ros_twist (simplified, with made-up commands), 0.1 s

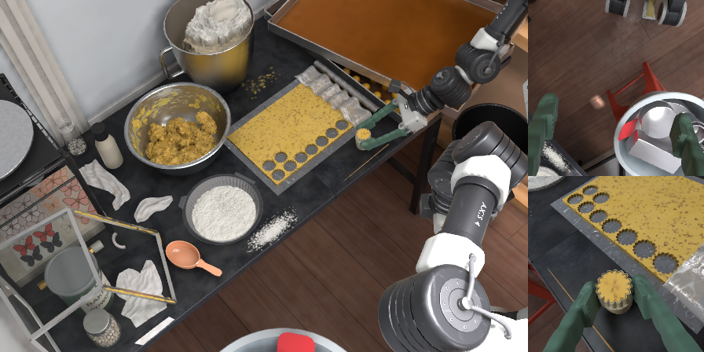R 477 -486 783, 75 13 -64, 17 -98 0, 36. L 350 -69 1035, 0 -1 -100, -2 100 -1, 124. Camera 524 519 2186, 12 -53 -84, -99 -10 -8

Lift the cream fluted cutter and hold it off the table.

right_twist: {linear: {x: 0.005, y: 0.003, z: 0.125}, angular: {x: 0.00, y: 0.00, z: 0.00}}
right_gripper: {position: 0.032}
left_twist: {linear: {x: 0.077, y: 0.016, z: -0.026}, angular: {x: -0.54, y: -0.15, z: 0.72}}
left_gripper: {position: 0.084}
